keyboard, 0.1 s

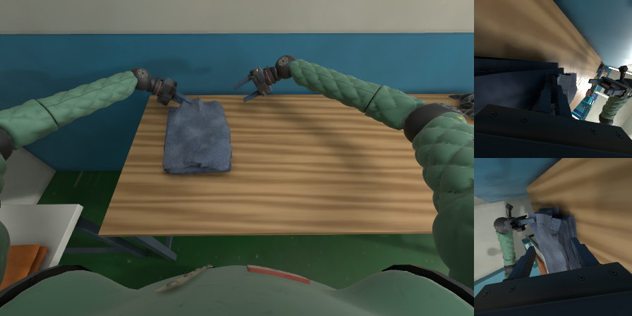R 20 555 737, -85 53 -8, 52 85 5, 70. L -230 611 744, 79 61 7, 61 -79 6, 9. Base. Head 0 54. Camera 1496, 0 82 57, 100 0 0

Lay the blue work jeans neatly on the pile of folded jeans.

R> a4 f1 w1 L> x1
